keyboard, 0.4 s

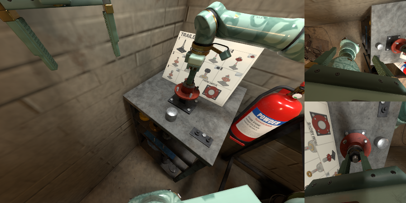R 177 273 390, 0 100 0, -51 0 -86, 29. L -134 87 207, 0 100 2, 89 -1 46, 110. Base. Camera 431, 0 73 68, 100 0 0

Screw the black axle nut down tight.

R> z14
